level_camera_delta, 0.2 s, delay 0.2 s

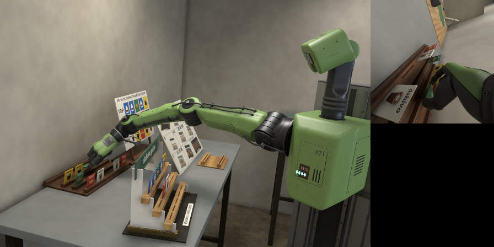R -349 497 1261, -57 79 22, -37 0 -93, 20, tips 20 20 125, 20 75 126, 5 35 76, -9 33 67. Base. Camera 552, 2 23 97, 100 -7 0

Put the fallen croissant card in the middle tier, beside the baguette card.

R490452488492501498485t500505499i500494499m500499501r500499499 B500500500
